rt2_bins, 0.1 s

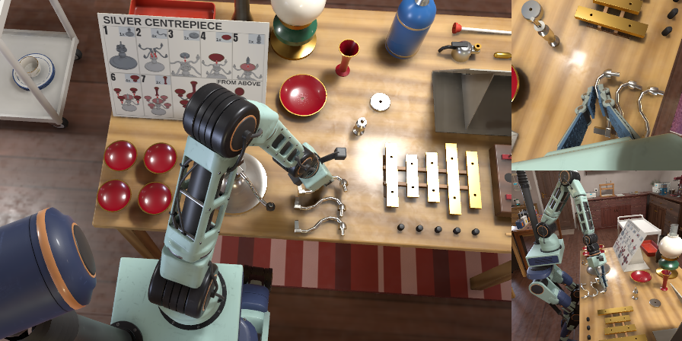R 366 -298 48, 19 -36 -92, -83 -55 4, 8. Base. Camera -123 -141 1381, 35 2 -94, 6 -100 1

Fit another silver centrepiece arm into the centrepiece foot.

0 127 132 136 133 135 140 244 128 128 128
